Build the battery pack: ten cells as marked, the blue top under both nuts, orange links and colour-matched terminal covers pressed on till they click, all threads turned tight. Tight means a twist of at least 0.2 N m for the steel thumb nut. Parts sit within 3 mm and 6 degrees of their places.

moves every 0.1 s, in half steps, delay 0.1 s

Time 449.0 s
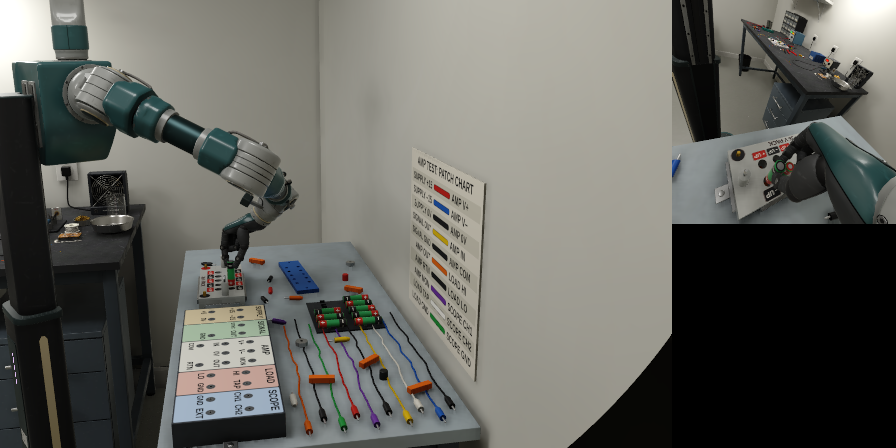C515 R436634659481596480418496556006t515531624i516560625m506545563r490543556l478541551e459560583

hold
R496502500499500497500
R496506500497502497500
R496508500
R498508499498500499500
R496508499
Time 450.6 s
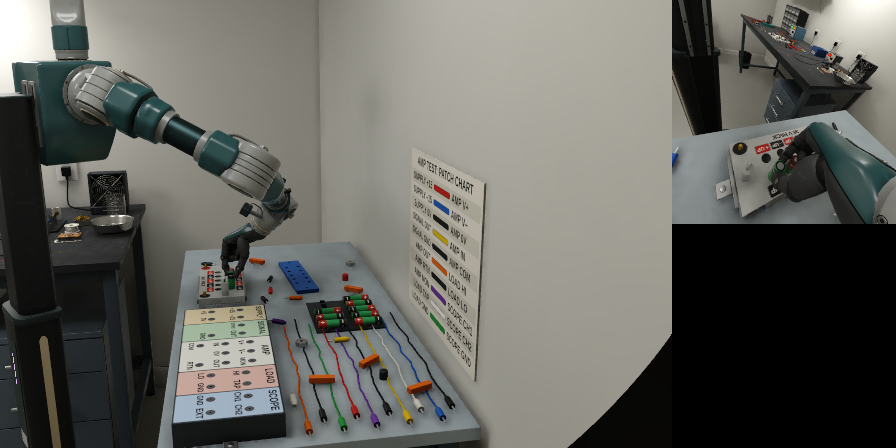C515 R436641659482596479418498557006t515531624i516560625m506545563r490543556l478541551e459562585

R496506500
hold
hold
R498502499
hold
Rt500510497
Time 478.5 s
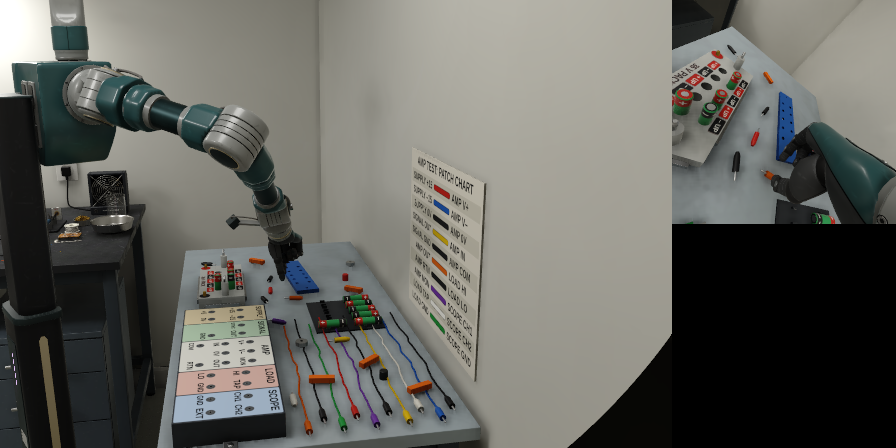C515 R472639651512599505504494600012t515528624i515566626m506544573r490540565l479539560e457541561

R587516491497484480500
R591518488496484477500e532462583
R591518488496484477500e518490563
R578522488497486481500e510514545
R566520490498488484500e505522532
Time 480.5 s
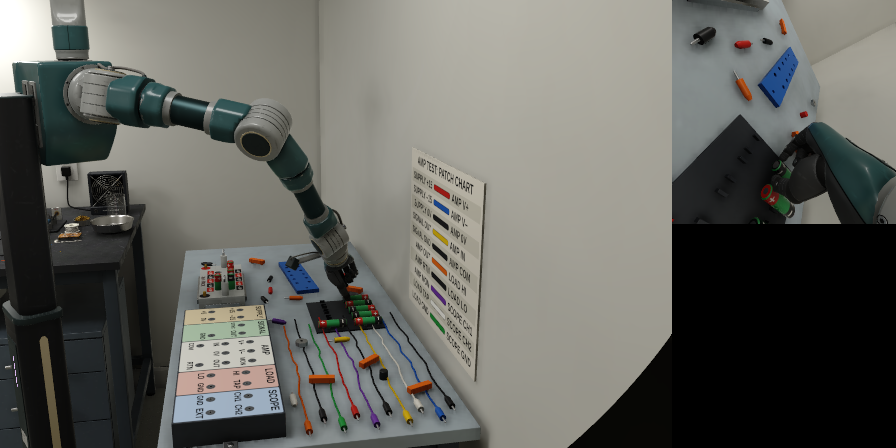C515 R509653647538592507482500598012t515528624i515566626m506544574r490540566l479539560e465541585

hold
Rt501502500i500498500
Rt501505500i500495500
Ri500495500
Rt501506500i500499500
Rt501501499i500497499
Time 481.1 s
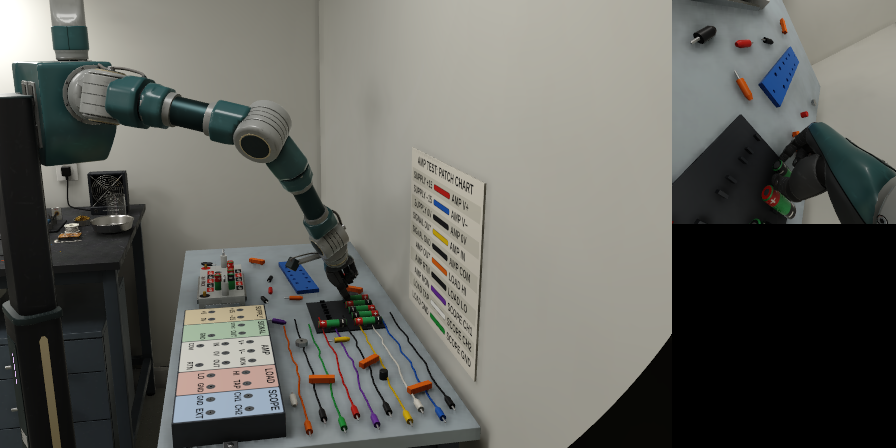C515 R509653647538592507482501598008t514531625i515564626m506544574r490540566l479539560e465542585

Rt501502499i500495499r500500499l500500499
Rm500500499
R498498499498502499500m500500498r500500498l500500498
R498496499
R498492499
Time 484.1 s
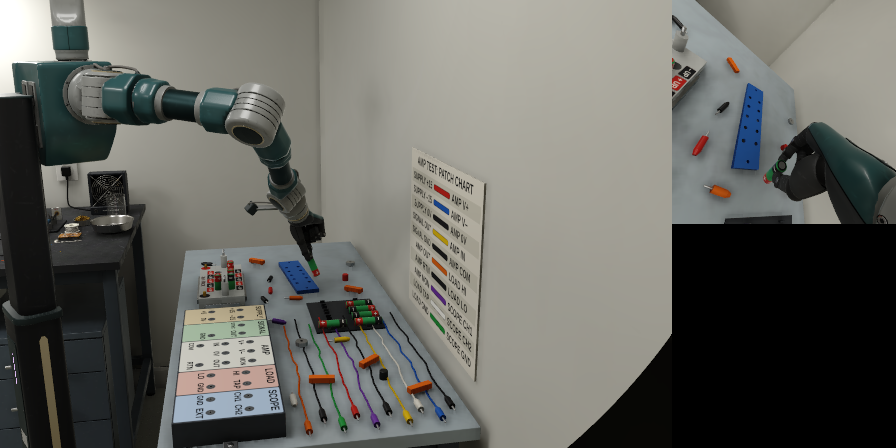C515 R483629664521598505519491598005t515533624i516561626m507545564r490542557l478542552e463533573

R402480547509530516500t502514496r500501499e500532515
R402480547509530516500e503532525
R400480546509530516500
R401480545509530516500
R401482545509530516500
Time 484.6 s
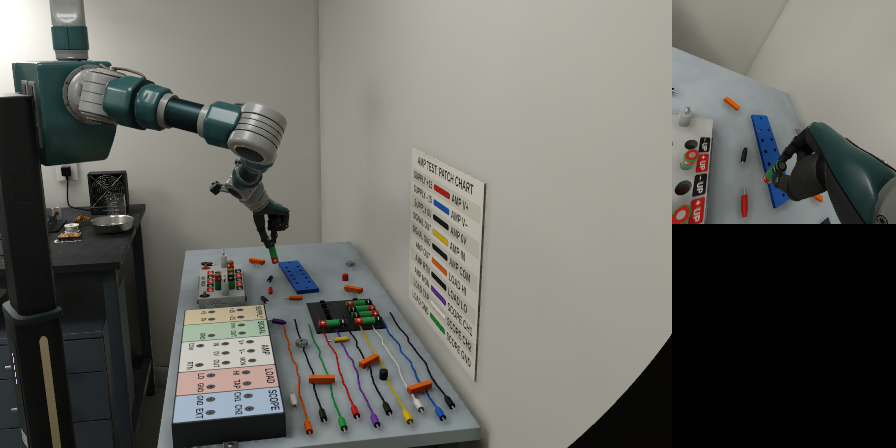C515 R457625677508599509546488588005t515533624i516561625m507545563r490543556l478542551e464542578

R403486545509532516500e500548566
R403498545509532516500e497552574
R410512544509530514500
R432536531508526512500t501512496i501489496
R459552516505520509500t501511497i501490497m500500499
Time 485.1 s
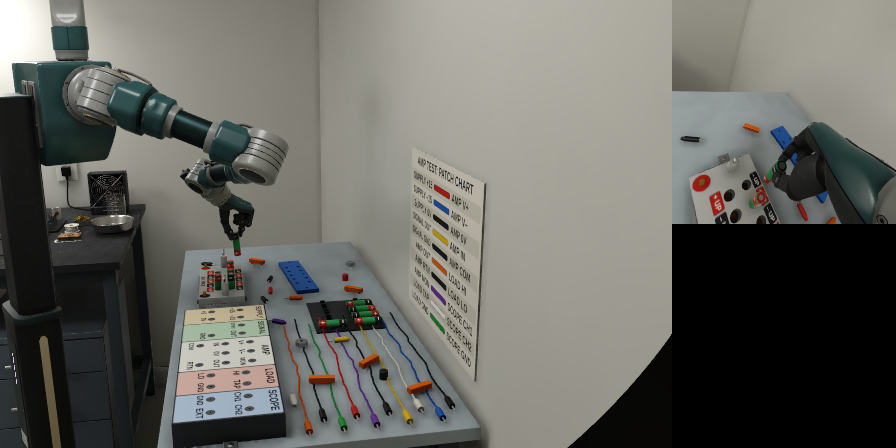C515 R433624690497598517570489570005t515533624i516561625m507545563r490543556l478542551e463556596

R481550505503512503500t501506498i501494498
R491538501502504501500m500500501e490520505
R496522499m500499502r500500501l501499501e497506501
Re501500498
R498500499500500500500
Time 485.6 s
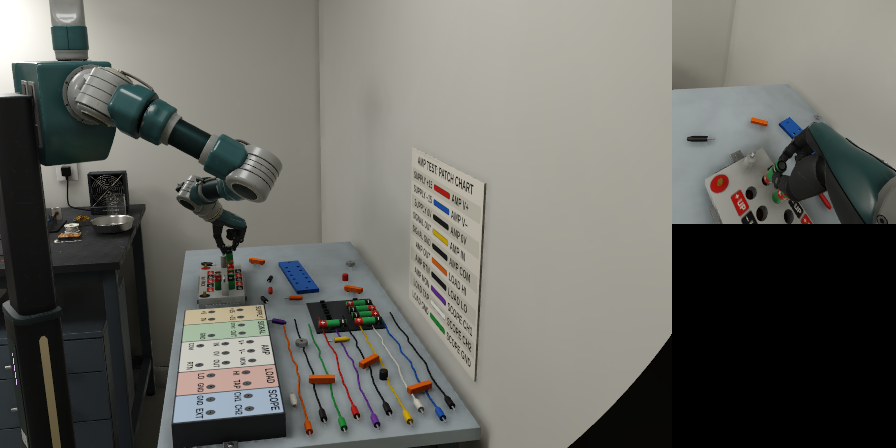C515 R429635691496598520576490565006t515532624i516561625m507545564r490543557l478541552e458566600

hold
hold
R499502502499502502500
R501504503498502506500
R499506502
R497506501
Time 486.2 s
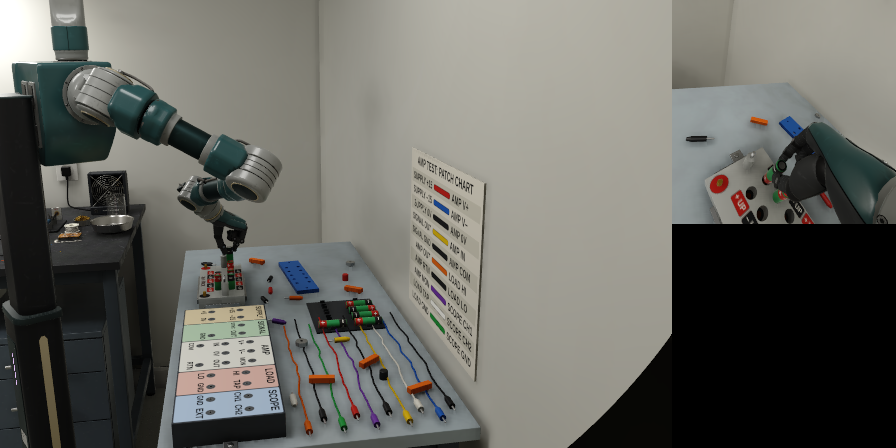C515 R430635691494598519576492564005t515532624i516561625m507544564r490543557l479541552e459566600

R496510500
R497510501
R498510499
R498510499
R498510499
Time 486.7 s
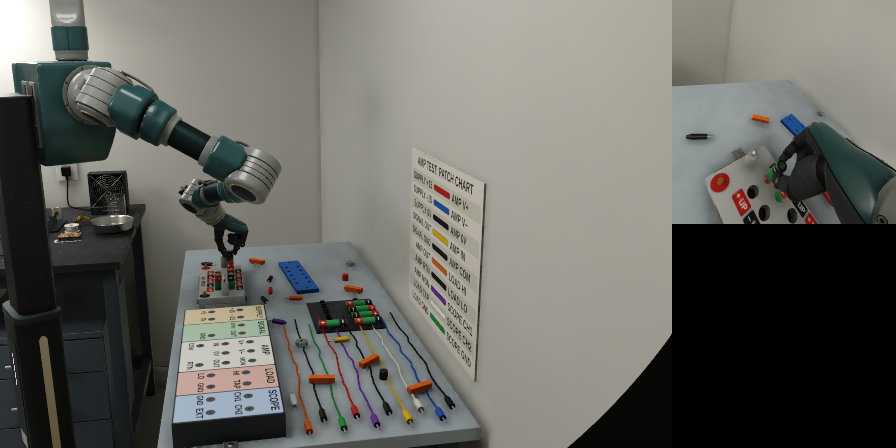C515 R430638691493598519576493564005t515532624i516561625m507544564r490543557l479541552e458567600

R497510501
R496512500
R496512500
R497510501
R497508501
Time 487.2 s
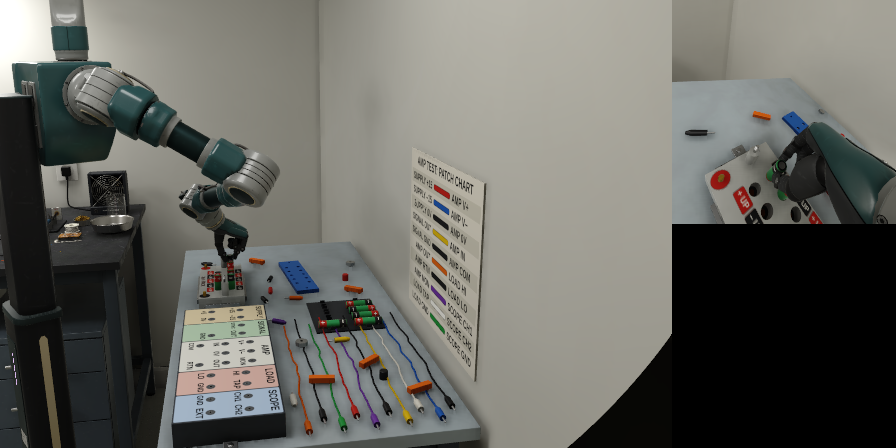C515 R430641691494598519576493564005t515532624i516561625m507544564r490543557l479541552e457569600

R497506501
R498506499e503494503
Re503494503
hold
hold
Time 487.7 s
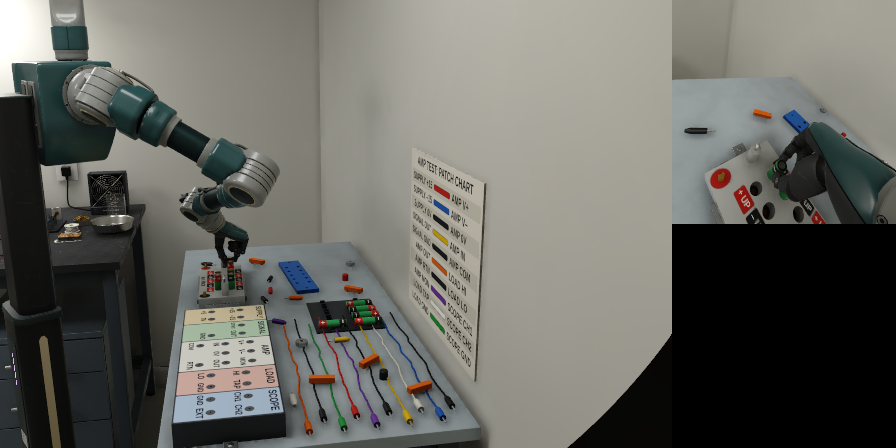C515 R430643691494598519576492564005t515532624i516561625m507544564r490543557l479541552e457569601

Rt500504499i500497499
Rt500499500i500499500
R497500501498498499500i500501500
Rt500498500i500502500
R496498500500498500500t500498500i500502500
R496494499
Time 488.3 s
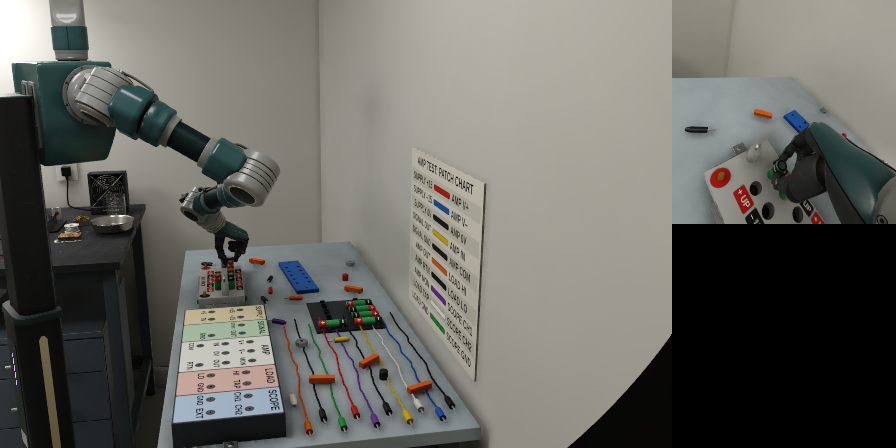C515 R430643691494598518576493565008t515530624i515563625m507544564r490543557l479541552e457569601

R498478499500504500500i500501500m500500502r500499502l500499501
R503460497500510500500m500499505r500499504l500498502
R518454481500522500500t500499500r500499504l501498503
R536460465500532500500m500500504r499500504l500499505
R546478454500536500500m499501504r499500503e506486464
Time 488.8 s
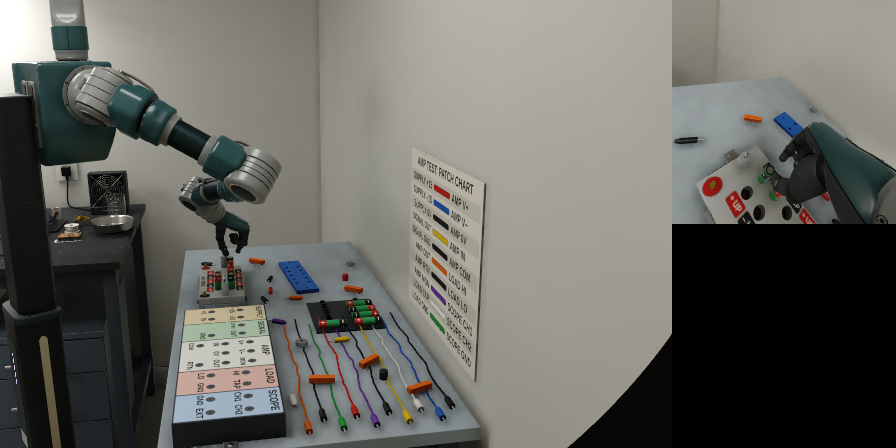C515 R433635688495598519582493556010t515529624i516565625m507543569r490541561l479539555e458567599

R551492452499538502500r500500502e504488463
R551504452499538502500r500500502l501500502e500492461
R551508452499538502500m500500502l501500502e496496462
R552510450500538500500r500499501e495496464
R552510450500538500500i499500500r500499501e497494464
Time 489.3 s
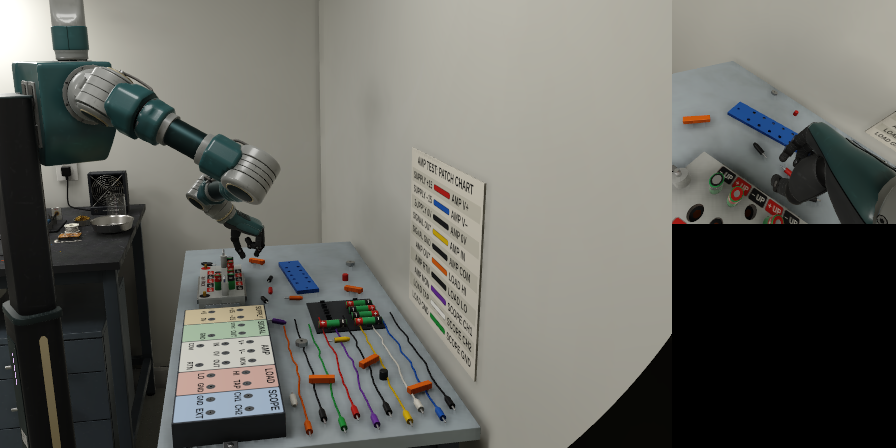C515 R447634675500598521597495525011t515529624i516565625m506544573r490541565l479539559e458565589

R552508450500538500500m500500501e497492469
R554508450500538500500
R552508450499538502500
R552510450499538502500
R551508452499538502500
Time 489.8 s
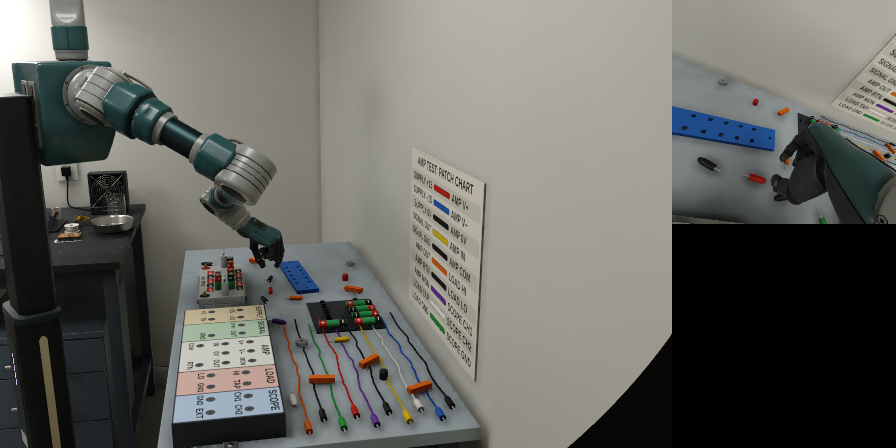C515 R461636661506598520599496491011t515529624i515565626m506544574r490540566l479539560e457563581

R551510452500538500500e499490480
R554508450500538500500e500486483
R554508450499538502500
R552508450499538502500
R552508450500538500500
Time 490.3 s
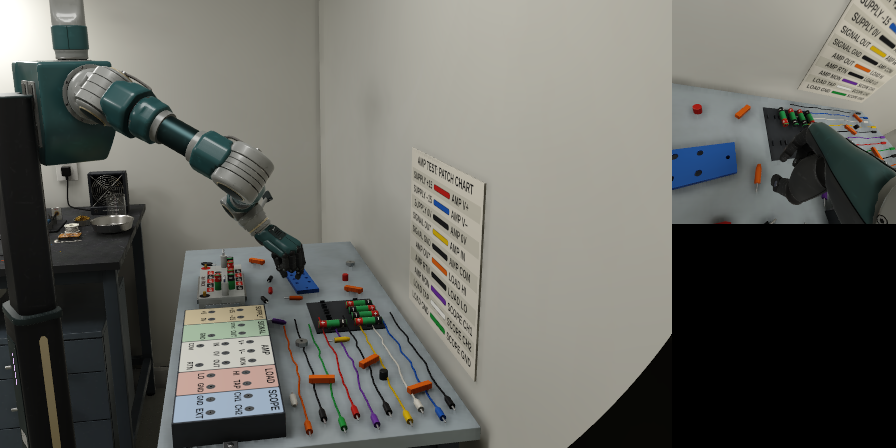C515 R476639648511598517590498457011t515529624i515565626m506544574r490540566l479539560e456561575

R551508452500536500500
R551508452499536502500
R554508450499538502500e502492494
R554508450499538502500e504492500
R553508452500538500500
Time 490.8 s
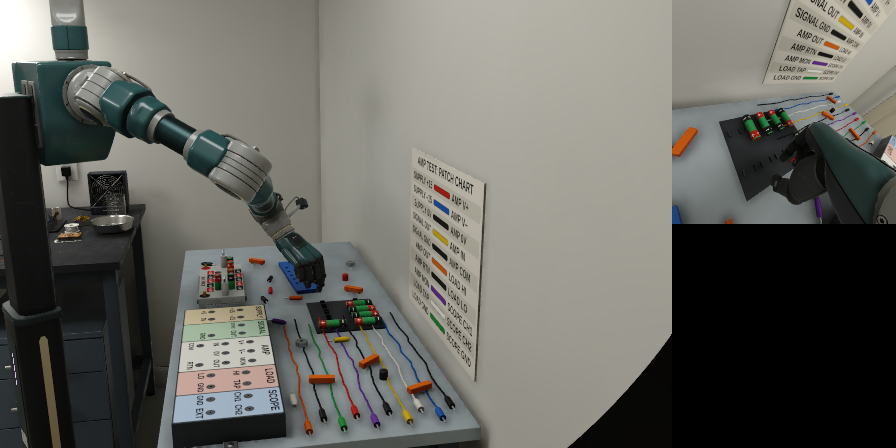C515 R491642634515598513571499429011t515529624i515565626m506544574r490540566l479539560e455560572

R551508452500538500500
R551508452499538502500
R554508450499538502500
R553508452499538502500
R551510452500536500500
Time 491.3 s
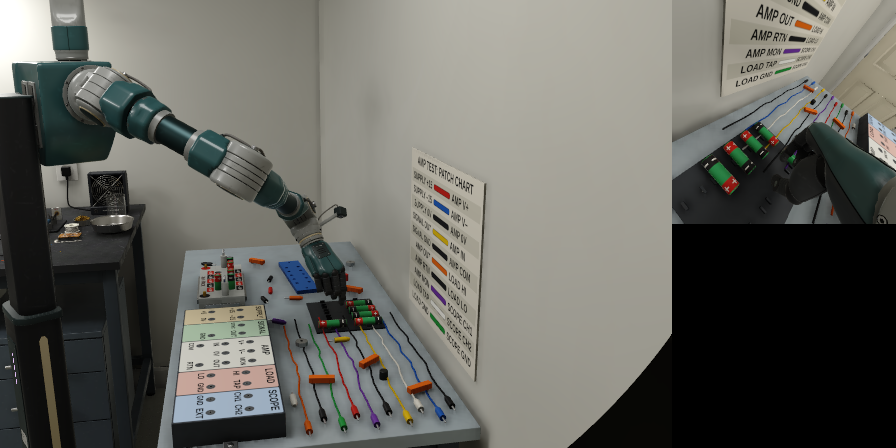C515 R505644620517598508542500409011t515529624i515565626m506544574r490540566l479539560e456560572

R545510457500532500500e506502517
R538512463500526500500
R526512478500518500500
R511516487500512500500
R502510494
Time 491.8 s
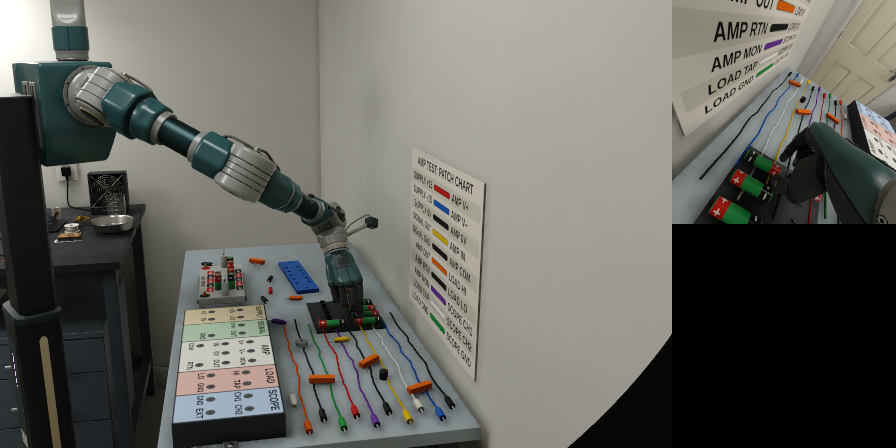C515 R515648611517598504520501402011t515529624i515565626m506544574r490540566l479539560e457561576

R499502497
hold
hold
R496504499498500499500
R496510499
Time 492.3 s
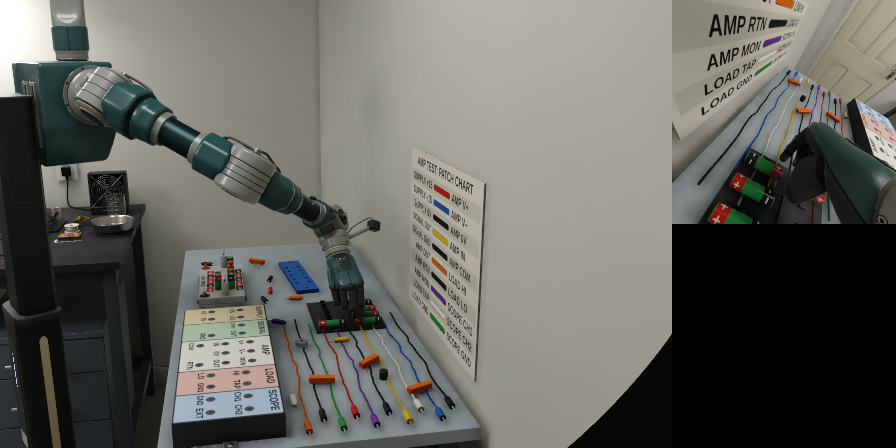C515 R516649610517598504518501402011t515529624i515565626m506544574r490540566l479539560e457562577

R496516499
R496516499
R496514499
R497510501501500498500
hold
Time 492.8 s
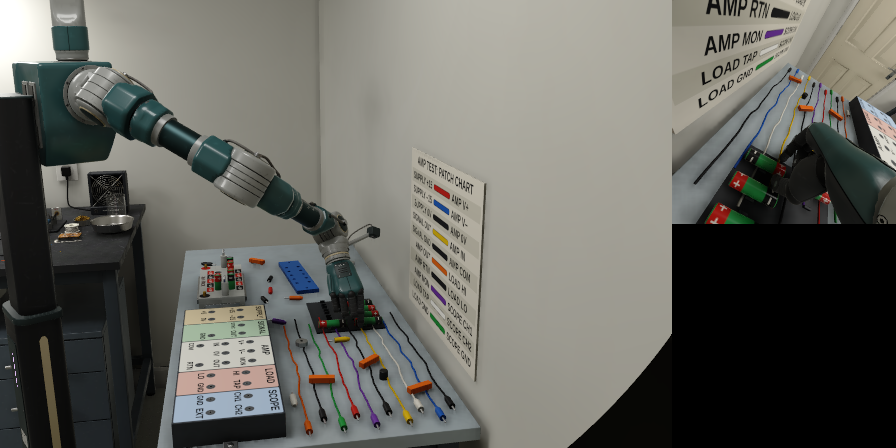C515 R516653610517598503518500402011t515529624i515565626m506544574r490540566l479539560e456564579

R497500501
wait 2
Rt500504500i501494500
hold
Rt500504500i501494500
Rt500501500i500497499
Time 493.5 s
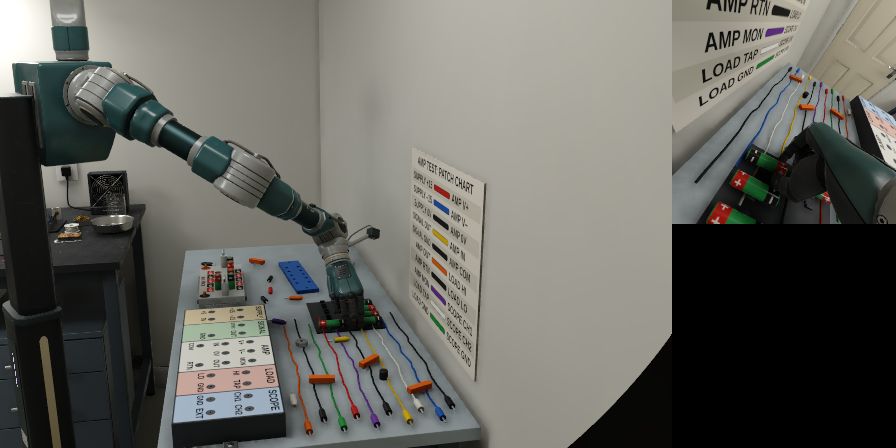C515 R516654610518598503518500402007t515531624i516561626m506544574r490540566l479539560e456565579

Rm500500499r500500499l500500499
Rm500500498l500501498
R497498501500496500500r500500498
R496496500500492500500
R496494499501492498500
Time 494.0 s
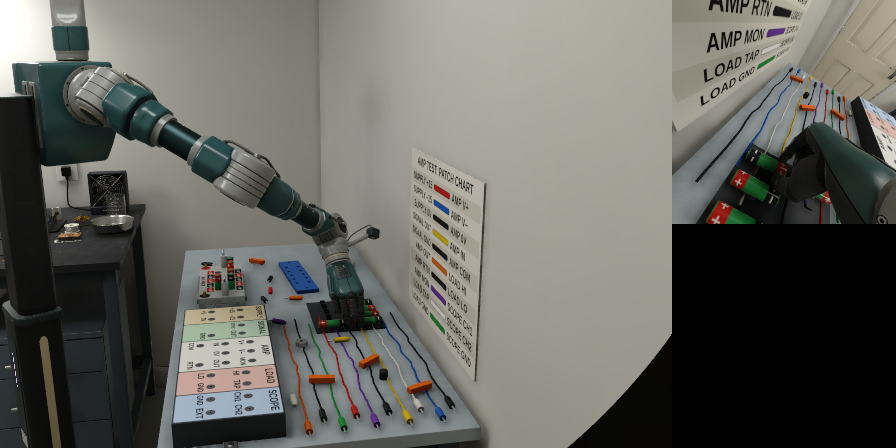C515 R516654610518598504520500402008t515530625i515560625m506544573r490540564l479540558e456564579

R497488501502496494500
R499482502501498492500
R502474501503500488500
R504470501503500486500
R507470503504500484500
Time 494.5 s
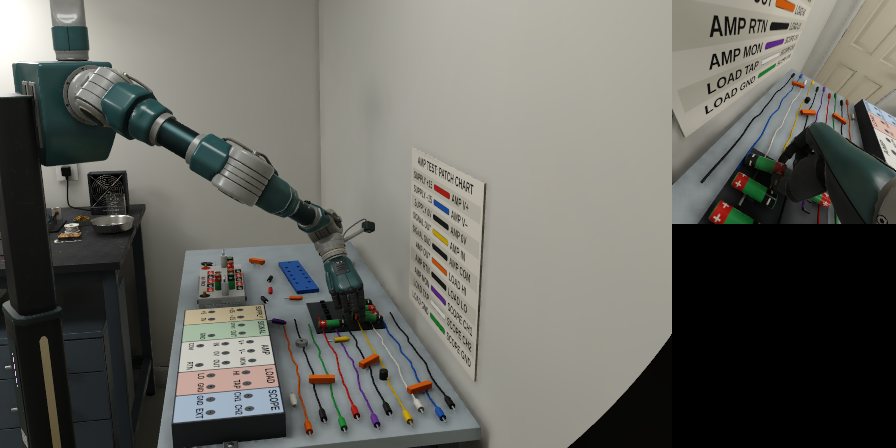C515 R517649610524597506523500403008t515530625i516560625m506544572r490540564l479540558e456563576

R509472504504500484500
R511476504503500486500
R512482503503500488500
R509488504504500491500
R504492501502500494500
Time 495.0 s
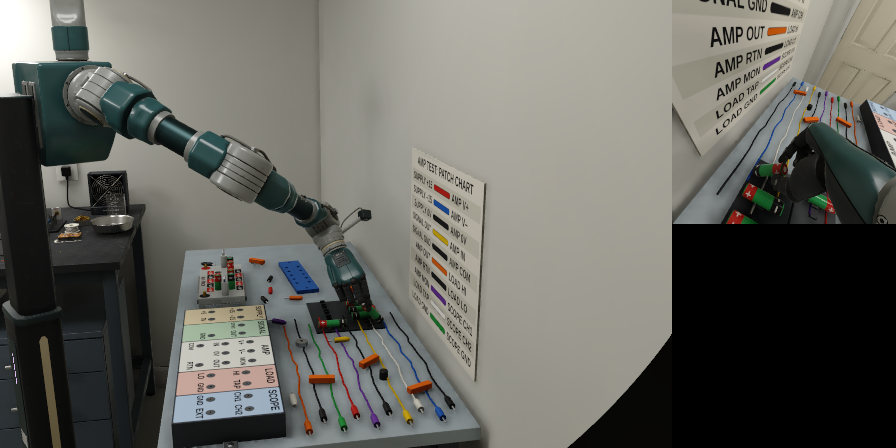C515 R521644611536593508523500403008t515530625i516560625m506544572r490540564l479540558e456561573

hold
hold
R497498501
hold
Rt501506498i501496499m500500498r500500499l500500499
Rt501507498i501495499m500500497r500500497l500500498
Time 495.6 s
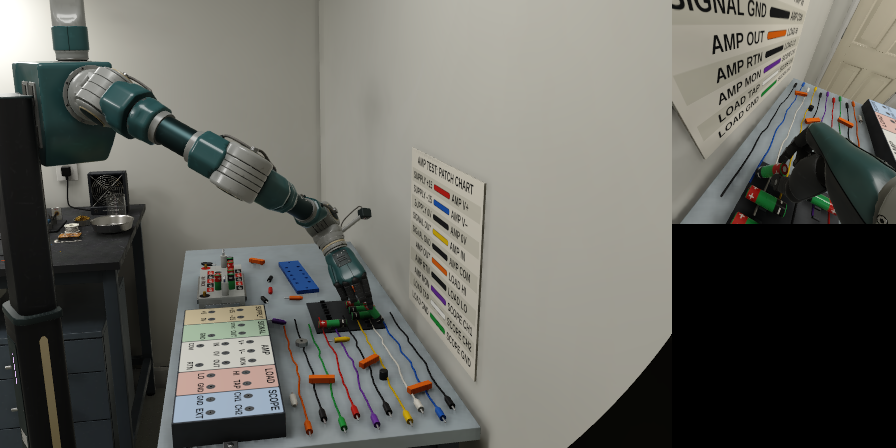C515 R521643611537592509523500403007t515530625i516560625m506544572r490540564l479540558e456560572

R495486502500498500500t501508498i501494499m500500497l500500498
R489468506498494499500m500500497r500500497l501501498
R474456518495484502500m500500497r500501498l501501498e504476484
R453460533490474503500i501494498m500500497r500501498l500501498e503478486
R437470546488466504500e501488492
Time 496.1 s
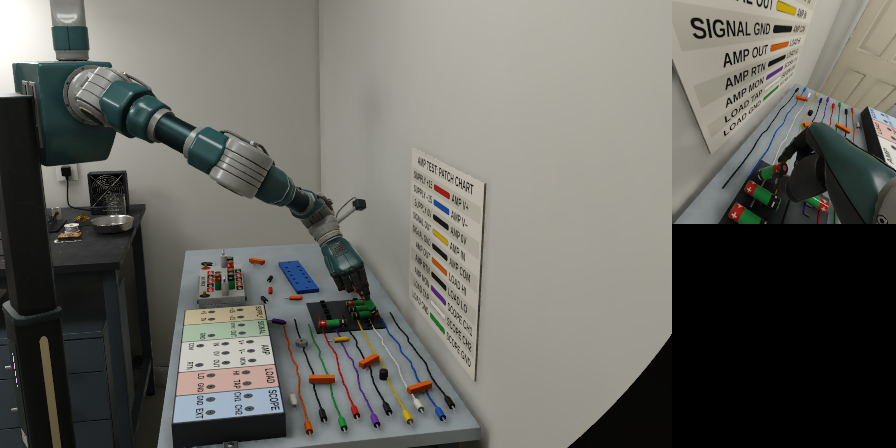C515 R518637614535593509530498405006t515531624i516560626m506544568r490541560l479541554e456558570

R433478551488464504500i501493497m500500498r500501498l500500499e501496498
R431484550488464504500t501508498i501492497m500500498l500500498e501498503
R430486552488464504500t501510497i501490497m500500498r500501498e503500508
R430488552486464503500t501512497i501489497m500501498l500501498
R432488553486464503500t501507498i501494498
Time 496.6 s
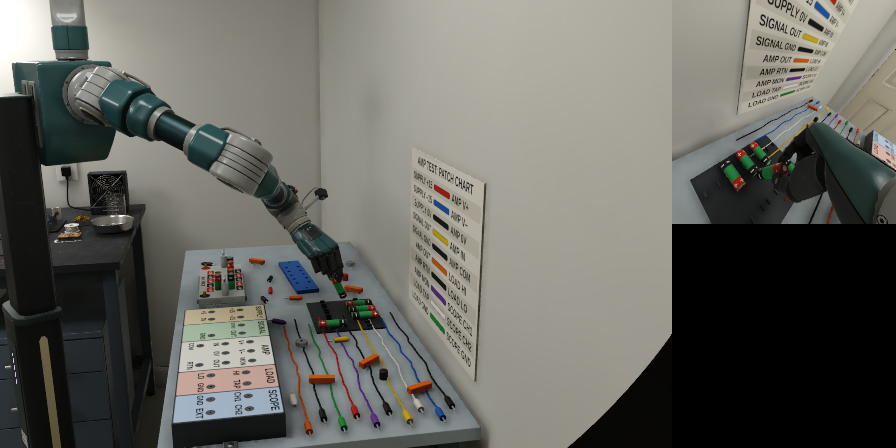C515 R501632628529595509559489420006t515532624i516560625m506544564r490542557l478541552e456556570

R432488553488464504500t501506498l501500500
R430488552488464504500i501494498m500499501
R430486552488464504500r500500501
R430488552488464504500e508506529
R432488553488464504500e509504532
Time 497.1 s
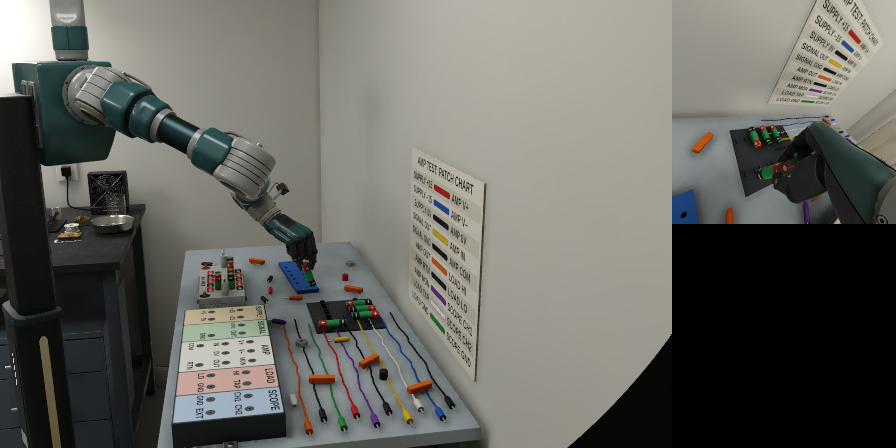C515 R483629641523597506582483446006t515531624i516560625m506544564r490542557l479541552e457559575

R432488553488464504500e506508535
R430488552488464504500e505510536
R431488550488464504500e505508541
R430488552488464504500e504510545
R430488552488464504500e502510548
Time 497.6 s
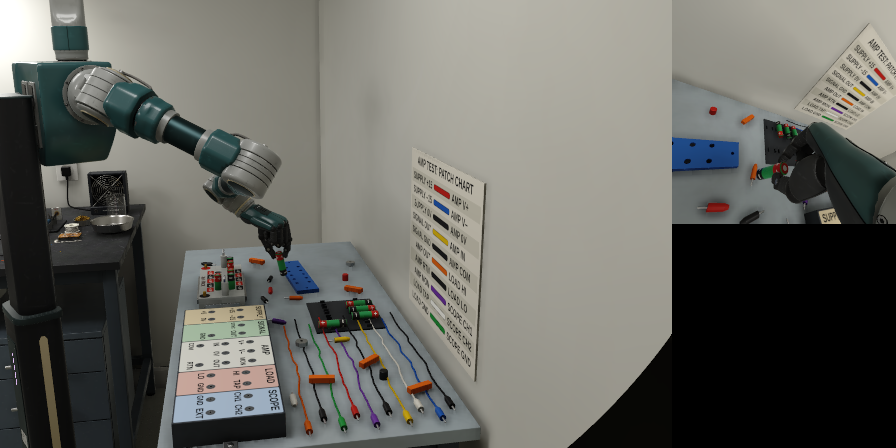C515 R466626655519598501596482477006t515531624i516560625m506544565r490542558l479541552e459561585

R432488553488464504500e504508551
R432488553488464504500e502506555
R430488552488464504500e499506558
R430486552488464504500e496506559
R430488552488464504500e495504561
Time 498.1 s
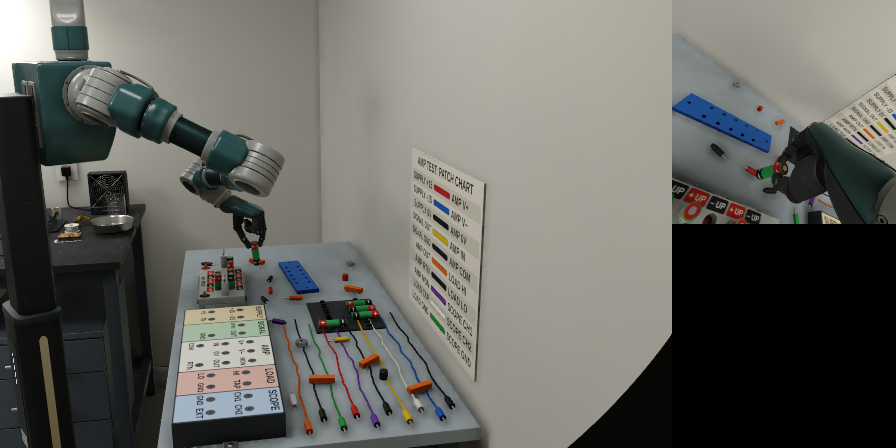C515 R448624669516599495598485511006t515531624i516560625m506544565r490542558l479541552e460563599

R430488552488464504500e494502564
R430490552488464504500e491500565
R430492552488464504500e490500565
R433500551488464504500e486500563
R436510548488464502500e484502558
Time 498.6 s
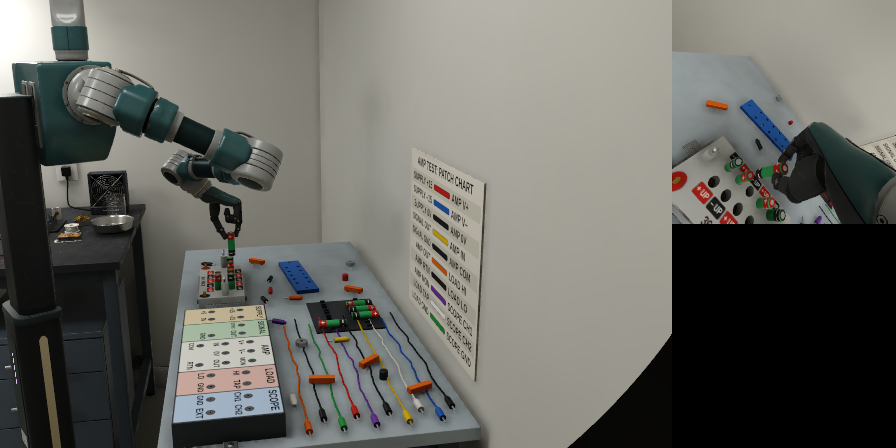C515 R431621683515598489589491544006t515531624i516560625m506544565r490542558l479541552e458564617

R446530539490468503500e481508544
R462550526493474502500e483512528
R478554513496484500500t500507498l500500501
R490546505498490499500t500509498i501492498
R496530500t500510497i501491497m500501499r499500499l500500499
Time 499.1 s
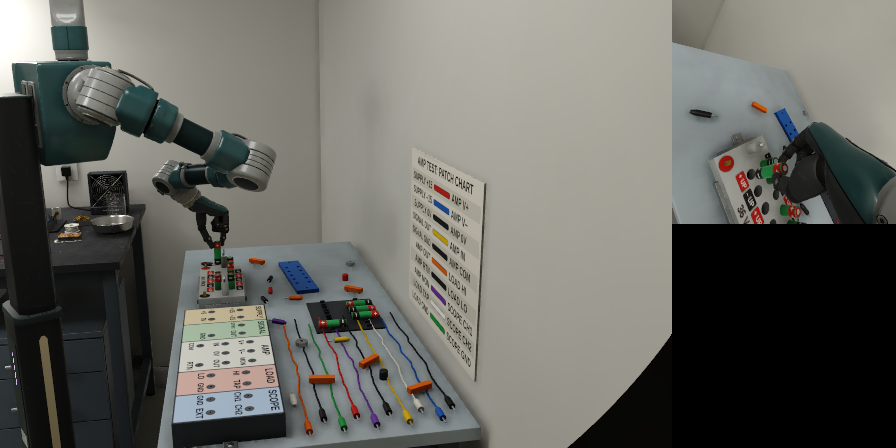C515 R421631691517597485577496564006t515531624i516560625m506544565r490542558l479541552e454567628

Rt501506499i501494499l500500499
hold
Rm500500501l500500501
Rm500499501r500500501
R496502499503500499500
R494506498507500494500
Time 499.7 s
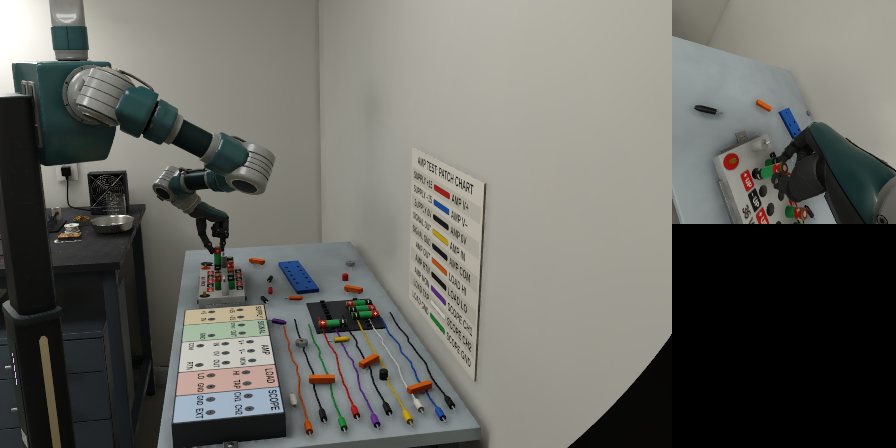C515 R421634691518597485576496565006t515532624i516560626m507545564r489542557l478541552e453568627

R493508497509500495500
R494508500
R496508500
R497510501
R497510501
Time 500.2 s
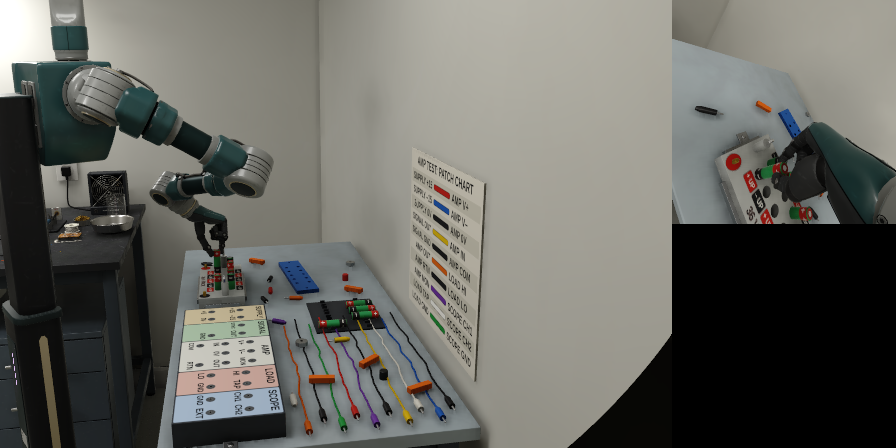C515 R420636691520597490576491564006t515531624i516560626m507544565r490542558l478541552e452570627

R497510501
R496510499
R496512499
R498512499
R497510501501500498500
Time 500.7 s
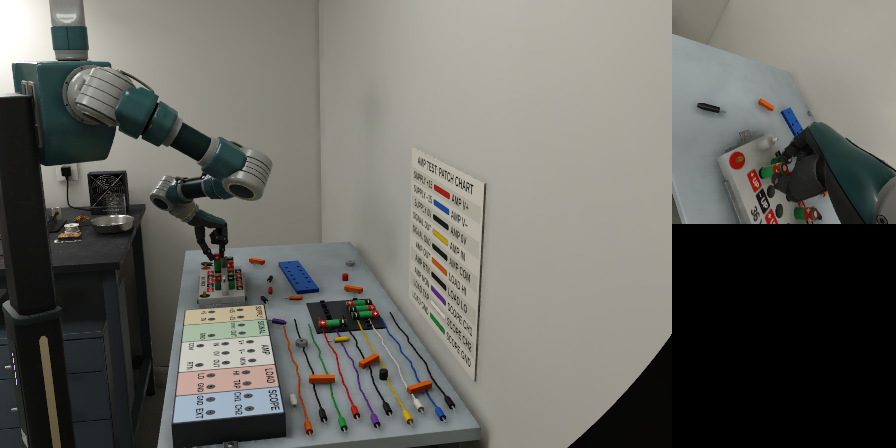C515 R421639691520597490576491564006t515532624i516560626m507544565r490542558l478541552e451572626

R497510501
R496510500
R497508501e500498504
R497506501
R498504499
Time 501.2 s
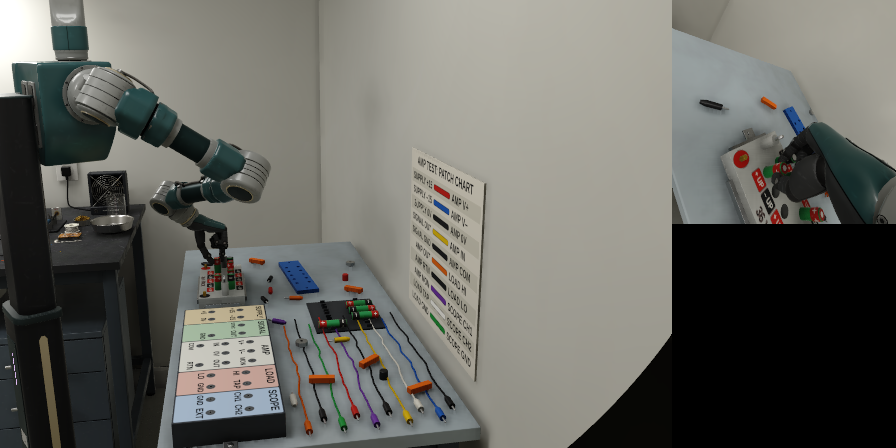C515 R420642691521597490576491564006t515532624i516560626m507544565r490542558l478541552e451573627

hold
R498500499t501508498i501492497l501500500
Ri501491497m500501499r500501499l501500499
Rr500501498
hold
Rm500500499
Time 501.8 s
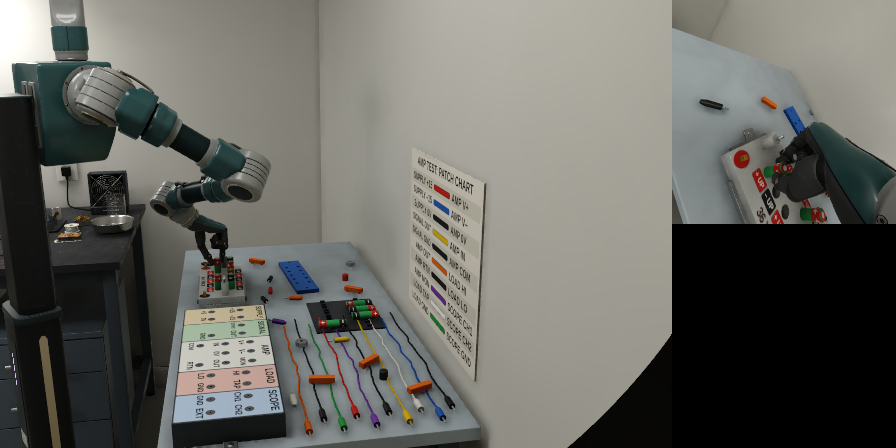C515 R421642691521597490576491564006t515532624i516560626m507545564r490543557l478541552e451573627

hold
Rt501505499i501495499
Rt500501500i500499500
Rt500499500i500501500m500500501
R498498499500498500500t500498500i500501500
Rt500498500i500502500
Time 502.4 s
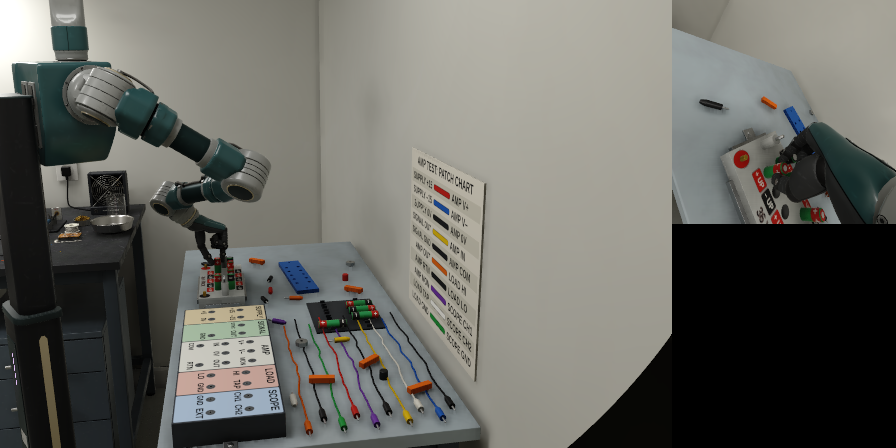C515 R421642691521597490576491564008t515530624i516561626m507545563r490543556l478541551e451573627

Rt500497500i499502500
R496492500t500498500
R496474500500504500500t501500500i499503500m500498503r500500503l500498502
R503452497502510501500t500501500m500500504r500500504l500498505
R518436488504522501500m500500505r500499504l500499504
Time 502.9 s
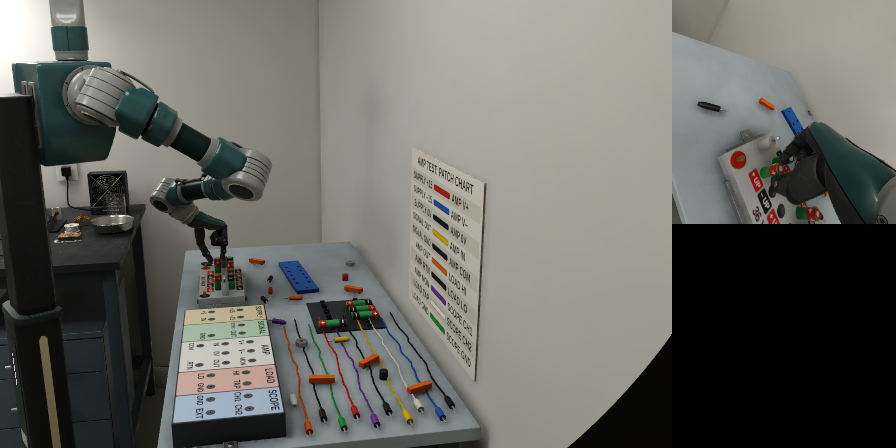C515 R421639691520597490577491563011t515528624i515564626m507544566r490543558l478540553e451572627

R534438475504530500500m500500504r500499503e520480478
R546460465507534498500r500497504l501500502e520486467
R555484459507536498500i500499499m499500502r500498504e516494455
R558502456507538498500m499500502e512502447
R559508454509538499500m500500502r500500502l500500502e509502445
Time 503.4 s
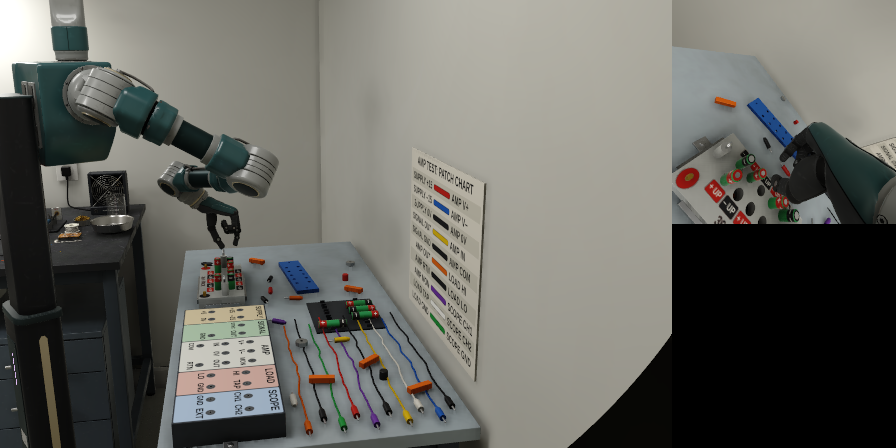C515 R432628682517598490591488539011t515529624i515565625m506544571r490540564l479539557e455569619

R559512454509538499500m500500502e508502447
R559512454507538498500m500500502l500500502e507500449
R559514454507538498500m500500502e505498450
R559514454508536497500
R559512454508536497500
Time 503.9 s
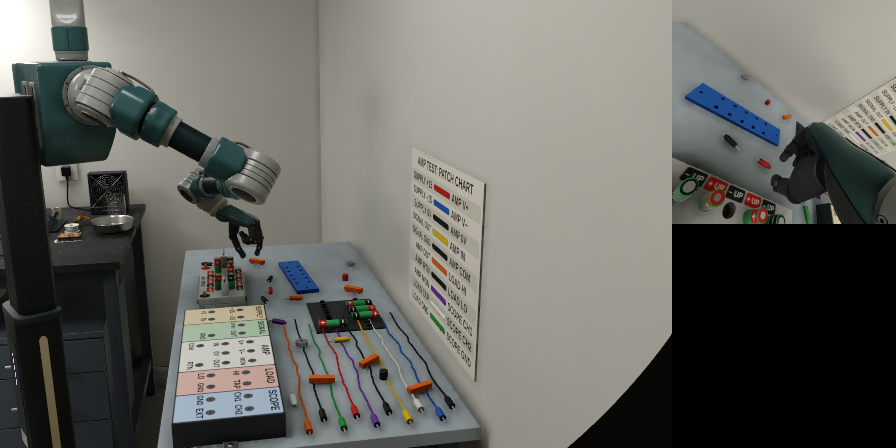C515 R448632670515599493599485504011t515529624i515565625m506543574r490540566l478539559e457569605

R559512454509538499500
R561512455509538499500e502492458
R559512454508538497500e502490462
R558512456508536497500e501492464
R558512456509536499500e499494463
